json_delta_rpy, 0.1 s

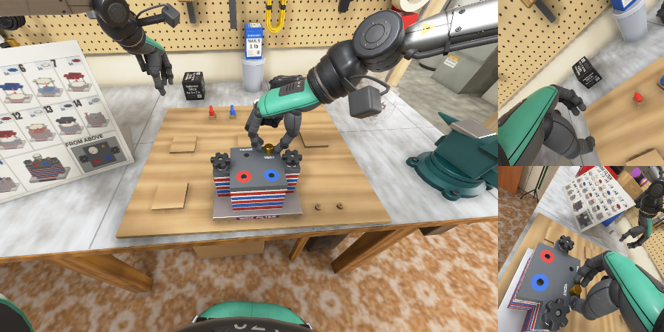R 405 -18 134, 4 10 -99, 18 98 11, 23, tips 16 28 124, 24 66 125, 6 65 125, -10 40 65, -22 39 58. L 624 270 148, 0 1 -100, -99 -12 0, 46, tips 15 -17 124, 24 -77 125, 6 -77 125, -10 -40 66, -21 -39 59. Base. Head 3 44. Camera 114 5 394, 66 4 -75, 5 -100 0

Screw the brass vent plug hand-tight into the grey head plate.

{"right": {"position": {"x": 0.4, "y": 0.5, "z": 2.8}, "rotation": {"roll": -0.2, "pitch": -0.4, "yaw": 10.7}, "grip": 0.31}}
